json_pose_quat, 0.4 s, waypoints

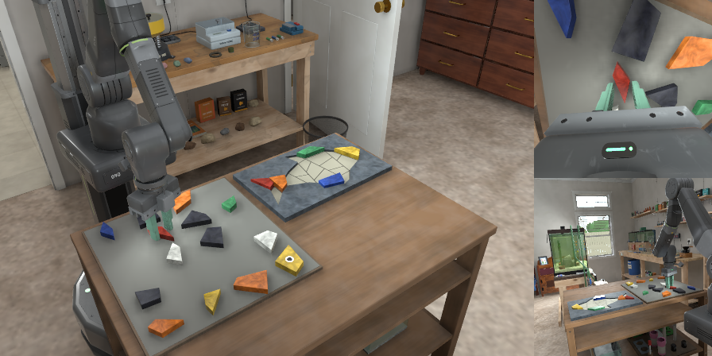R 505 -105 29, 0 0 -100, -27 96 0, 32. Base. Camera 1300 -426 719, -65 52 -56, 64 77 -3
{"arm": {"position": [0.505, -0.105, 0.029], "rotation": [0.002, 0.139, -0.990, -0.001], "gripper": 0.032}, "base": [0.000, 0.000, 0.000]}

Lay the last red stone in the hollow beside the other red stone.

{"arm": {"position": [0.505, -0.105, 0.030], "gripper": 0.000}}
